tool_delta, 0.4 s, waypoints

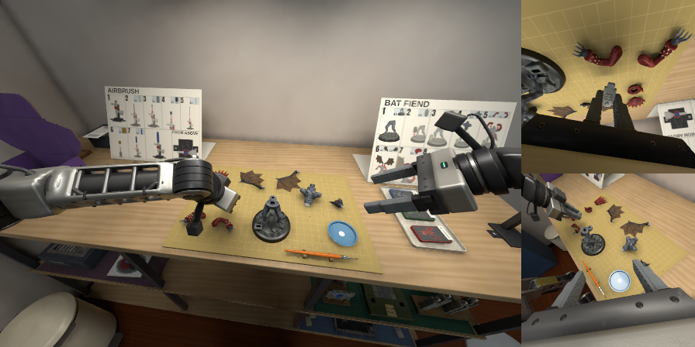R 233 254 244, -59 71 39, 55 0 84, 85. L -103 380 333, 6 85 52, -88 -20 43, 19. Base. Head 0 40. Camera 453, 0 64 76, 100 0 0

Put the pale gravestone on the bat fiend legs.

R500500500 L515474485483453486482 B500500500
